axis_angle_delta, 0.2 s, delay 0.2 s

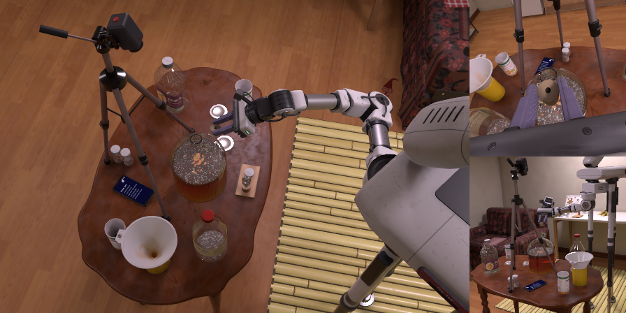R 734 178 343, 54 65 -54, 78 -63 2, 29. Base. Camera 47 707 1639, 38 -33 -86, -66 -75 0

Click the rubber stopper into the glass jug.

position: 1.9 2.6 -1.3; gripper: 0.1
